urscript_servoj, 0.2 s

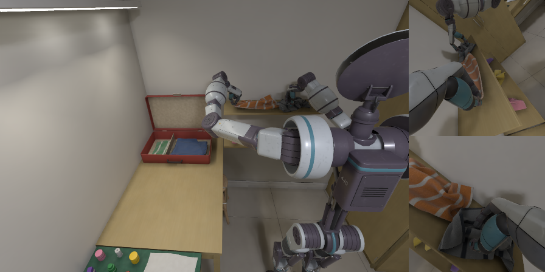R joints 65 13 -34 84 25 -93 26, 838 -42 393, 1 0 -100, 99 12 1, 37, tips 22 29 153, 30 87 155, 5 87 155. L joints 75 45 -43 65 94 -85 -79, 819 389 413, 31 2 -95, -7 100 0, 0, tips 20 -46 154, 26 -62 154, 9 -56 79. Torso joints 569. Base. Camera -593 490 1056, 82 9 -56, 7 -100 -6
servoj([1.1323, 0.2190, -0.5953, 1.4614, 0.4389, -1.6157, 0.4552]) # right
rq_move(175) # right
set_thumb([0.022, 0.029, 0.153]) # right
set_index([0.030, 0.087, 0.155]) # right
set_middle([0.005, 0.087, 0.155]) # right
servoj([1.3109, 0.7855, -0.7544, 1.1323, 1.6453, -1.4864, -1.3825]) # left
rq_move(255) # left
set_thumb([0.020, -0.046, 0.154]) # left
set_index([0.026, -0.062, 0.154]) # left
set_middle([0.009, -0.056, 0.079]) # left
set_torso([0.569])
set_base([0.000, 0.000, 0.0000])

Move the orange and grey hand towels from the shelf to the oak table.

servoj([1.1198, 0.2208, -0.5973, 1.4619, 0.4341, -1.6029, 0.4557]) # right
rq_move(176) # right
set_thumb([0.022, 0.029, 0.154]) # right
set_index([0.030, 0.087, 0.154]) # right
set_thumb([0.024, -0.078, 0.141]) # left
set_index([0.031, -0.035, 0.141]) # left
set_base([0.000, 0.000, 0.0003])
